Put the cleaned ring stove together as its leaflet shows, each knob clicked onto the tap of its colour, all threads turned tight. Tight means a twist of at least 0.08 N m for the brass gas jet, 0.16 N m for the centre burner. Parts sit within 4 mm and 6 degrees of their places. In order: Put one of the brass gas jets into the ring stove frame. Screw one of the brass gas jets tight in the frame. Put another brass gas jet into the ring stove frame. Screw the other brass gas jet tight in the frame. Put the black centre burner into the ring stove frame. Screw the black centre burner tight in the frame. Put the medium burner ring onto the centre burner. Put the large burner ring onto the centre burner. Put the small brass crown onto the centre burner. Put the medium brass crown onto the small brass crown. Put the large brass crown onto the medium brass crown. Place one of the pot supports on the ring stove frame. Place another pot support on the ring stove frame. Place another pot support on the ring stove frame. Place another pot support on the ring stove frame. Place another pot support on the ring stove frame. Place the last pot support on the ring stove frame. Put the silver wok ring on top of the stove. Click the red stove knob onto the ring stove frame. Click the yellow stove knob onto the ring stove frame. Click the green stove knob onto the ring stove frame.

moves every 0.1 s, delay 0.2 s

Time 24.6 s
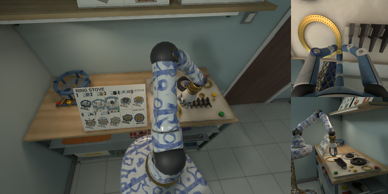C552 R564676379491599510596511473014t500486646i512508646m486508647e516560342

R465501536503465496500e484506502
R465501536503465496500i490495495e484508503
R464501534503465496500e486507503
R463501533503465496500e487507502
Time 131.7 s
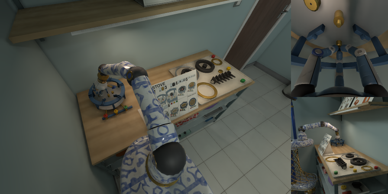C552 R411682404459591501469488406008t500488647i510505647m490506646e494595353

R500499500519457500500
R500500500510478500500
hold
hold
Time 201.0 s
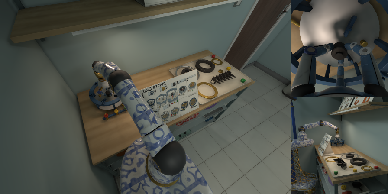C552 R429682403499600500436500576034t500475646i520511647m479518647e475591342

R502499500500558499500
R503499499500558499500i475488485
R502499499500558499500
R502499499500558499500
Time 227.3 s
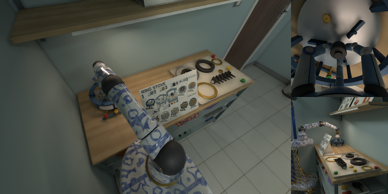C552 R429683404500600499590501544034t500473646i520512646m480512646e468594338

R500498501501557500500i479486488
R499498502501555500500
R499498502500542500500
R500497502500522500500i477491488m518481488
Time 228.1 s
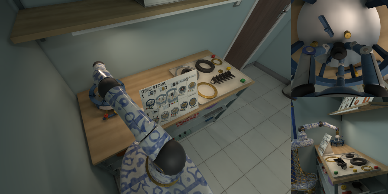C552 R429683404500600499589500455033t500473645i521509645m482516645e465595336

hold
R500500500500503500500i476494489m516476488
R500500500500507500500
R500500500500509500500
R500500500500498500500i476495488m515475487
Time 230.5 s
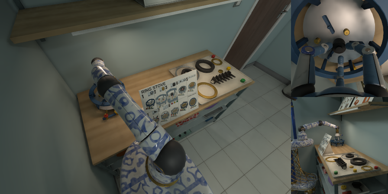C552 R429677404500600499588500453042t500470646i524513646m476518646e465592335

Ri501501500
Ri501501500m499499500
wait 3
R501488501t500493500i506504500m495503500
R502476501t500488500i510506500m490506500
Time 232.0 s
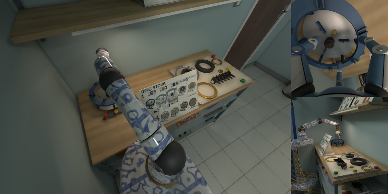C552 R441663408500600500586500449116t500434646i557533647m443533647e471581335

hold
hold
hold
hold
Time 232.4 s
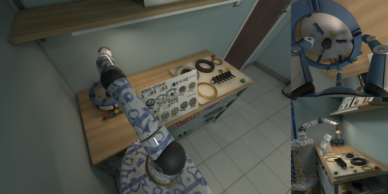C552 R442663409500600500586500448122t500431646i560535647m440535647e471581336

B500499500
B500495500
B500488500
B499482500
B499476500
B499470500
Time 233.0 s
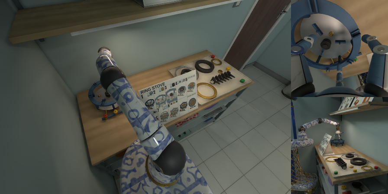C552 R442663409500600500586500448122t500431646i560535647m440535647e473581336

B499464500
B499459500
B498455500
B498450500
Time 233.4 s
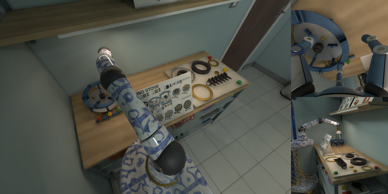C552 R442663409500600500586500448122t500431646i560535647m440535647e473581336

B498445500
B498441500
B498439500
B498436500
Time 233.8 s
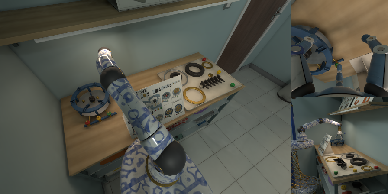C552 R442663409500600500586500448122t500431646i560535647m440535647e474581337

B498434500
B498433500
B498433500
B497433500
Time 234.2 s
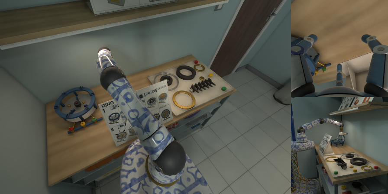C552 R442663409500600500586500448122t500431646i560535647m440535647e474581337

B497433500
B498434500
B498436500
B498439500
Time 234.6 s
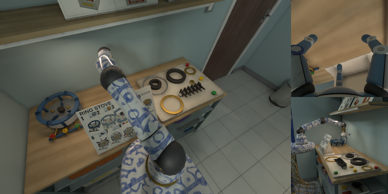C552 R442663409500600500586500448122t500431646i560535647m440535647e474581337

B498441500
B498445500
B498449500
B498453500
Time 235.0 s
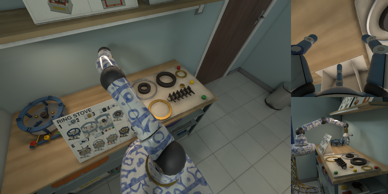C552 R442663409500600500586500448122t500431646i560535647m440535647e474581337

B499458500
B499464500
B499469500
B499475500
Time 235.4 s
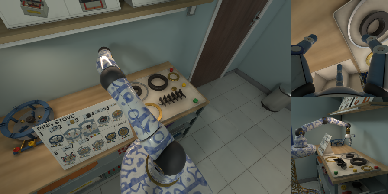C552 R442663409500600500586500448122t500431646i560535647m440535647e472581336

B499481500
B500487500
hold
hold
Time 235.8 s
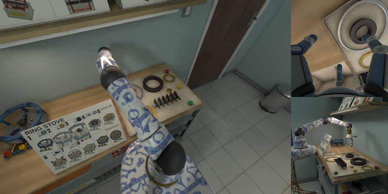C552 R442663409500600500586500448122t500431646i560535647m440535647e472581336

hold
hold
hold
hold
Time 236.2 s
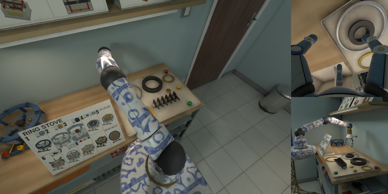C552 R442663409500600500586500448122t500431646i560535647m440535647e471581336

R510506501
R521512502
R530517504
R534520504
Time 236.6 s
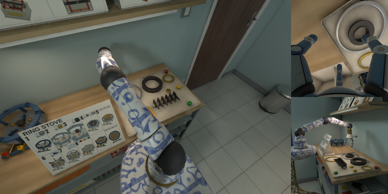C552 R445665409500600500586500448122t500431646i560535647m440535647e472580336

R535522505
R534523504
R529522504
R522520503
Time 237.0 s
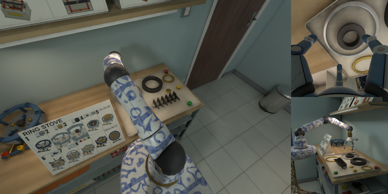C552 R458673411500600500586500448122t500431646i560535647m440535647e476580339

R513517502
R505514500
R501508500
hold
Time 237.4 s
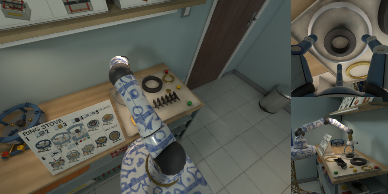C552 R466681412500600500586500448122t500431646i560535647m440535647e478582341

hold
hold
R500506498
R500512497
R500517498
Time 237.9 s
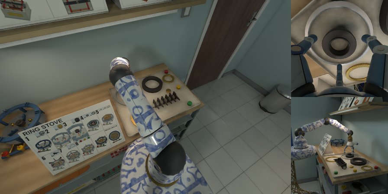C552 R466683412500600500586500448122t500431646i560535647m440535647e478583341

R500517499
R500514500
R500510500
R500506500
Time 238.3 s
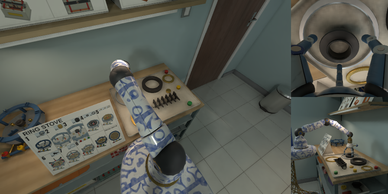C552 R466690411500600499586500448122t500431646i560535647m440535647e478586343

hold
hold
hold
hold
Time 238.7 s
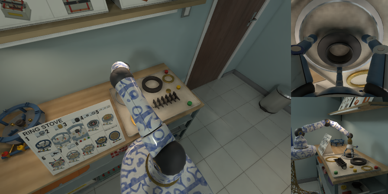C552 R466692412500600500586500448122t500431646i560535647m440535647e478587343

hold
R501499500
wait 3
Rt500507500i496498500m504498500
hold
Ri496498500m504498500
Ri496497500m504498500
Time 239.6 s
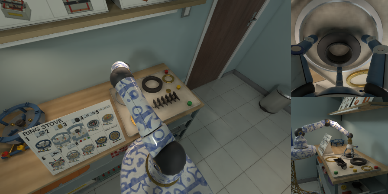C552 R466692412500600500586500448115t500436646i557534647m443533647e478587343

Ri496497500m504497500
Ri496497500m504497500
Rt500502500i496498500m500499500
Rt500503500i496498500m499500500
Rt500504500i496498500
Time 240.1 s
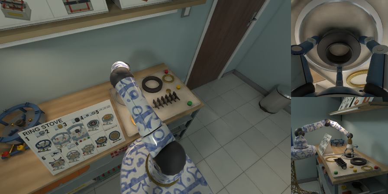C552 R466692412500600500586500448107t500438646i552530647m445531647e478587343

Rt500505501i493496501m509495501
Rt500516500i478487498m525486499
Rt500527498i465479493m538478494
Rt500530497i462478491m540477492
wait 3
Ri463480492
R497496500
R492489499
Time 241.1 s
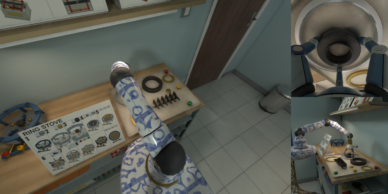C552 R466692412500600500586500448102t500440647i550528647m447530647e478587343

R486480499
R481472498
R477465498
R472459498
